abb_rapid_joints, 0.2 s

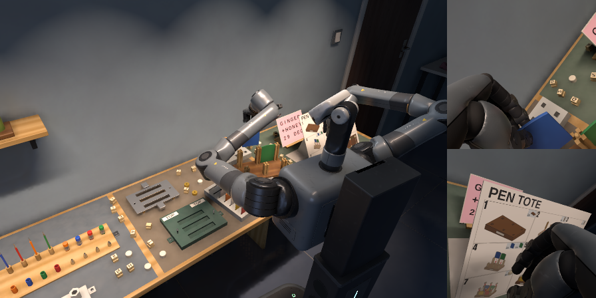R joints 57 133 -56 129 -92 59 -119, 419 -401 242, -1 0 -100, 82 -57 -1, 15, tips 17 31 124, 25 63 125, 6 62 125, -13 41 66. L joints 72 22 -51 97 42 -95 61, 593 -90 255, 0 1 -100, -98 22 0, 0, tips 17 -39 123, 24 -55 125, 6 -53 124, -13 -42 57. Torso joints 575. Base. Camera -445 653 1012, 71 -41 -57, -48 -88 2
T_ROB_R: MoveAbsJ [57.3,133.0,-56.0,128.6,-92.3,58.9,-119.4], vmax, fine, tool0;
T_ROB_R: g_MoveTo 15.0;
T_ROB_R: Set_thumb [17.1,31.2,123.9];
T_ROB_R: Set_index [24.9,62.9,125.0];
T_ROB_R: Set_middle [5.6,62.4,124.6];
T_ROB_R: Set_ring [-13.2,40.7,66.3];
T_ROB_L: MoveAbsJ [72.0,22.3,-51.1,97.4,41.8,-95.0,60.9], vmax, fine, tool0;
T_ROB_L: g_MoveTo 0.0;
T_ROB_L: Set_thumb [16.5,-39.4,122.9];
T_ROB_L: Set_index [24.2,-54.6,124.7];
T_ROB_L: Set_middle [5.6,-53.4,124.4];
T_ROB_L: Set_ring [-13.5,-42.1,57.0];
Set_torso [574.5];
Set_base [0.0,0.0,0.0];

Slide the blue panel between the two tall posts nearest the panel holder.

T_ROB_R: MoveAbsJ [57.3,133.1,-56.1,128.5,-92.3,58.8,-119.5], vmax, fine, tool0;
T_ROB_R: g_MoveTo 15.2;
T_ROB_R: Set_thumb [17.0,31.3,123.9];
T_ROB_R: Set_index [25.2,63.2,124.7];
T_ROB_R: Set_middle [5.6,62.6,124.7];
T_ROB_R: Set_ring [-13.4,40.8,65.8];
T_ROB_L: MoveAbsJ [70.9,22.4,-51.7,97.9,40.7,-94.0,61.5], vmax, fine, tool0;
T_ROB_L: Set_thumb [19.7,-62.0,112.8];
T_ROB_L: Set_index [23.2,-42.3,119.5];
T_ROB_L: Set_middle [5.6,-42.2,118.5];
T_ROB_L: Set_ring [-13.3,-41.7,57.1];
Set_base [-0.1,0.0,0.0];
